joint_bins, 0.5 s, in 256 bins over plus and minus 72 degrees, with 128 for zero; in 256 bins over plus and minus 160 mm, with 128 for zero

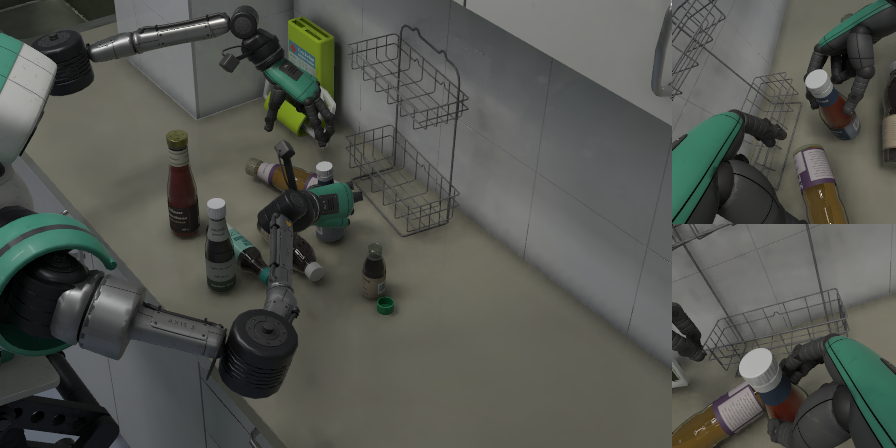R joints 75 44 -76 102 28 -42 120, 638 -37 98, 33 75 -58, 91 -40 0, 36, tips 11 26 124, 24 73 125, 7 80 125, -10 43 56, -22 42 51. L joints 99 27 -79 59 102 -67 -28, 659 83 162, 0 0 -100, -53 85 0, 96, tips 15 8 124, 24 -102 126, 6 -102 125, -10 -40 66, -22 -40 59. Torso joints 224. Camera -303 -1362 1287, 47 64 -61, 81 -58 1

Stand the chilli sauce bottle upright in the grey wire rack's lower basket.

131 129 130 130 134 125 125 56 130 129 128 128 128 128 128 128 128 128 128 128 128 128 128 123 129 135 109 134 117 96 252 128 128 128 128 128 128 128 128 128 128 128 128 128 128 128 128
